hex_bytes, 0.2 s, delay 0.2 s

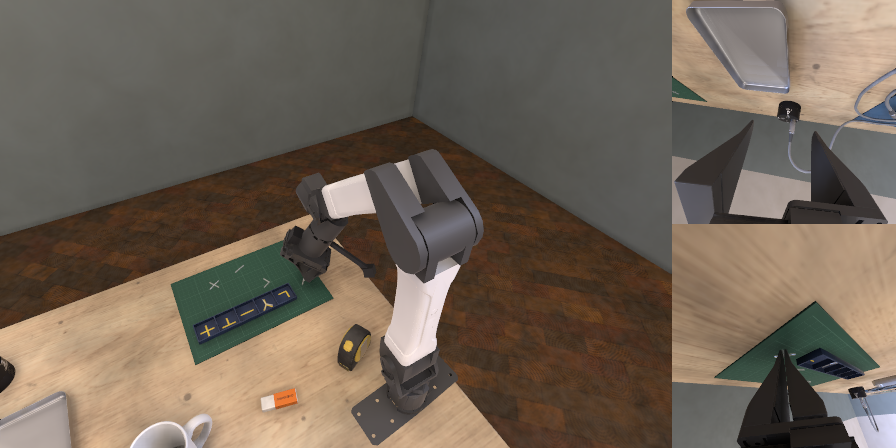R -59 632 514, -50 87 3, -8 -1 -100, 3. L -531 523 121, -23 73 65, -94 2 -35, 75. Camera 652, 0 67 74, 100 0 0

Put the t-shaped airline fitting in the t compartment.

68392A81183B7F786AFA4800800800800800800000
